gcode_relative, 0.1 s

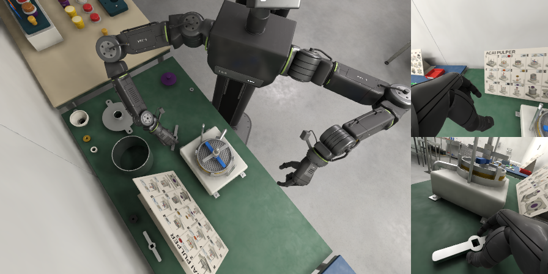R 345 -199 774, -35 23 -91, 55 83 0, 22, tips 12 15 104, 12 63 105, 5 36 62, -9 34 55, -18 33 50. L 459 239 1103, 3 -45 -89, -100 -6 0, 26, tips 13 -13 105, 13 -66 105, 5 -37 62, -8 -34 55, -18 -33 50. Base. Camera 706 -1 1844, -36 -5 -93, -32 95 7

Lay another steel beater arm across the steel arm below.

T1 G91 G1 X0.0 Y0.0 Z0.0 A0.0 B0.0 C0.0 S17.6
T1 M100 (thumb) -0.1 5.1 0.0
T1 M100 (index) 0.1 -5.1 0.0
T2 G91 G1 X0.0 Y0.0 Z0.0 A0.0 B0.0 C0.0 S26.4
